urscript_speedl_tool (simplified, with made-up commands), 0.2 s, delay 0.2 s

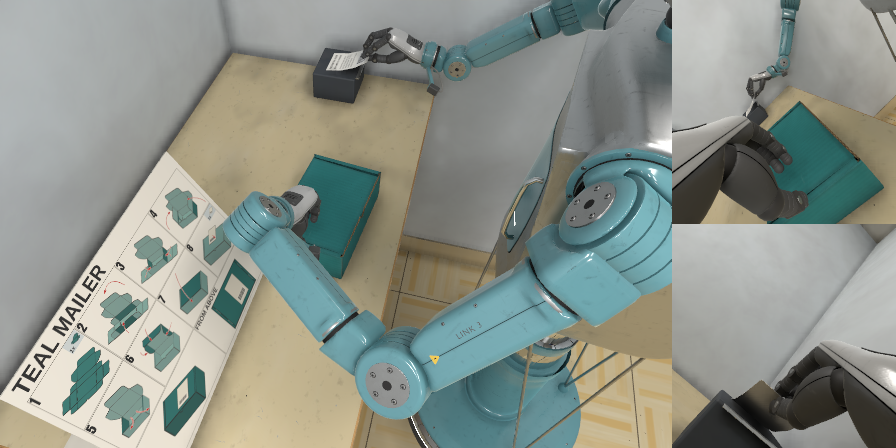R 79 736 1105, -84 50 23, -48 -87 13, 0, tips 15 41 123, 21 50 125, 2 50 124. L -54 737 565, 6 99 16, -32 17 -93, 36, tips 15 -21 125, 21 -73 126, 4 -72 125. Base. Camera 1630, 0 79 62, 100 0 0

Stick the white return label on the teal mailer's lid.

right: speedl(in_tool([-0.001, 0.093, -0.010, 0.00, 0.00, 0.00]), a=5)
right: rq_move(255)
right: set_thumb([0.000, 0.000, 0.000])
right: set_index([0.000, 0.000, 0.000])
right: set_middle([0.000, 0.000, 0.000])
left: speedl(in_tool([0.000, 0.000, 0.000, 0.00, 0.00, 0.00]), a=5)
left: rq_move(160)
left: set_thumb([0.000, 0.000, 0.000])
left: set_index([0.000, 0.000, 0.000])
left: set_middle([0.000, 0.000, 0.000])
set_base([0.000, 0.000, 0.00])
